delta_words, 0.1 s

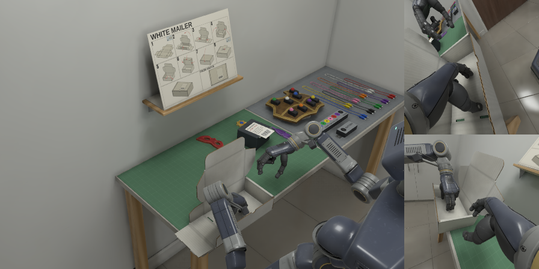R 270 1078 1250, -27 89 -36, -95 -30 -1, 54, tips 15 16 124, 24 90 125, 6 79 126, -10 41 62, -21 39 57. L 130 1174 1105, -1 100 2, -62 1 -79, 78, tips 13 0 124, 24 -93 125, 7 -93 125, -10 -40 66, -21 -39 60. Base. Camera 1952, 0 58 81, 100 -1 0

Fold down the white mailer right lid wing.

R right 8 up 4 away 17 tipnear 9 cw 13 tipleft 2 close 2t500499500i500494500m500500500r500500502l501500502 L down 20 near 4 tipnear 1 ccw 1 tipright 1 close 3t511497501i500500500m499501502l500500499 B500500500
